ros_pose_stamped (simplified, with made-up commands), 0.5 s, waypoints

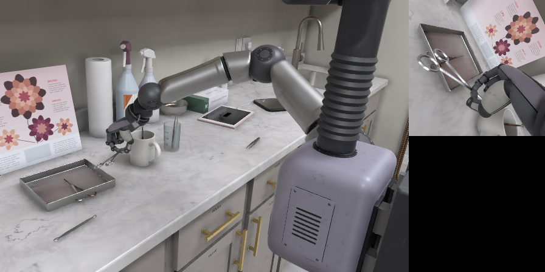R 629 -42 103, 0 -2 -100, 97 26 0, 0, tips 14 29 89, 17 40 91, 6 38 53, -8 36 47. Camera -106 578 558, 54 -75 -38, -79 -61 6
pose: {position: {x: 0.6287, y: -0.0416, z: 0.1031}, orientation: {x: 0.610, y: 0.792, z: -0.007, w: 0.006}}
gripper: {position: 0.0000}
thumb: {thumb_x: 0.0139, thumb_y: 0.0291, thumb_z: 0.0895}
index: {index_x: 0.0166, index_y: 0.0399, index_z: 0.0907}
middle: {middle_x: 0.0055, middle_y: 0.0376, middle_z: 0.0526}
ring: {ring_x: -0.0084, ring_y: 0.0355, ring_z: 0.0469}

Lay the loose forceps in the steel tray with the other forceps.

pose: {position: {x: 0.6985, y: 0.0191, z: 0.1285}, orientation: {x: 0.765, y: 0.644, z: -0.006, w: 0.010}}
gripper: {position: 0.0002}
thumb: {thumb_x: 0.0159, thumb_y: 0.0390, thumb_z: 0.0849}
index: {index_x: 0.0185, index_y: 0.0301, index_z: 0.0833}
middle: {middle_x: 0.0055, middle_y: 0.0376, middle_z: 0.0525}
ring: {ring_x: -0.0084, ring_y: 0.0356, ring_z: 0.0469}
